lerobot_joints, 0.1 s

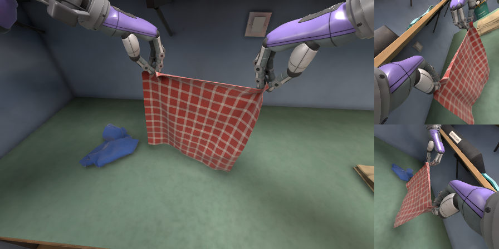R joints 97 38 -27 121 76 -99 9, 474 -111 355, 24 1 -97, 59 79 15, 0, tips 16 42 124, 21 56 126, 4 56 125, -13 51 122. L joints 151 60 -103 109 104 -50 -1, 532 150 349, 23 -7 -97, -63 75 -20, 0, tips 16 -45 122, 21 -59 125, 4 -59 125, -13 -53 121. Torso joints 408. Base. Head 8 42. Camera 177 12 495, 74 10 -67, 14 -99 0
{"right_j1.pos": 97.4, "right_j2.pos": 38.1, "right_j3.pos": -27.0, "right_j4.pos": 120.8, "right_j5.pos": 75.9, "right_j6.pos": -99.2, "right_j7.pos": 8.6, "right_grip.pos": 0, "right_thumb_x.pos": 15.6, "right_thumb_y.pos": 41.6, "right_thumb_z.pos": 123.6, "right_index_x.pos": 21.1, "right_index_y.pos": 55.9, "right_index_z.pos": 125.7, "right_middle_x.pos": 4.4, "right_middle_y.pos": 55.6, "right_middle_z.pos": 124.8, "right_ring_x.pos": -12.8, "right_ring_y.pos": 51.2, "right_ring_z.pos": 122.1, "left_j1.pos": 151.0, "left_j2.pos": 59.6, "left_j3.pos": -103.4, "left_j4.pos": 108.8, "left_j5.pos": 104.3, "left_j6.pos": -50.3, "left_j7.pos": -1.3, "left_grip.pos": 0, "left_thumb_x.pos": 16.1, "left_thumb_y.pos": -44.8, "left_thumb_z.pos": 122.0, "left_index_x.pos": 21.2, "left_index_y.pos": -58.6, "left_index_z.pos": 125.3, "left_middle_x.pos": 3.5, "left_middle_y.pos": -59.2, "left_middle_z.pos": 125.3, "left_ring_x.pos": -12.5, "left_ring_y.pos": -53.4, "left_ring_z.pos": 121.4, "t1.pos": 407.6, "forward.pos": 0.0, "left.pos": 0.0, "turn_left.pos": 0.0, "pan.pos": 7.9, "tilt.pos": 41.9}

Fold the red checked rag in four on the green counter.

{"right_j1.pos": 101.2, "right_j2.pos": 39.0, "right_j3.pos": -29.0, "right_j4.pos": 119.8, "right_j5.pos": 78.1, "right_j6.pos": -98.7, "right_j7.pos": 10.0, "right_grip.pos": 0, "right_thumb_x.pos": 16.5, "right_thumb_y.pos": 54.2, "right_thumb_z.pos": 117.7, "right_index_x.pos": 20.1, "right_index_y.pos": 45.3, "right_index_z.pos": 121.6, "right_middle_x.pos": 4.4, "right_middle_y.pos": 51.7, "right_middle_z.pos": 123.0, "right_ring_x.pos": -12.7, "right_ring_y.pos": 50.2, "right_ring_z.pos": 121.1, "left_j1.pos": 152.0, "left_j2.pos": 59.5, "left_j3.pos": -102.7, "left_j4.pos": 108.4, "left_j5.pos": 105.3, "left_j6.pos": -51.6, "left_j7.pos": -1.3, "left_grip.pos": 0, "left_thumb_x.pos": 17.2, "left_thumb_y.pos": -54.8, "left_thumb_z.pos": 117.9, "left_index_x.pos": 20.3, "left_index_y.pos": -48.6, "left_index_z.pos": 122.2, "left_middle_x.pos": 3.9, "left_middle_y.pos": -54.2, "left_middle_z.pos": 123.3, "left_ring_x.pos": -12.5, "left_ring_y.pos": -53.3, "left_ring_z.pos": 121.4, "t1.pos": 407.3, "forward.pos": -0.1, "left.pos": 0.0, "turn_left.pos": 0.0, "pan.pos": 7.9, "tilt.pos": 41.9}
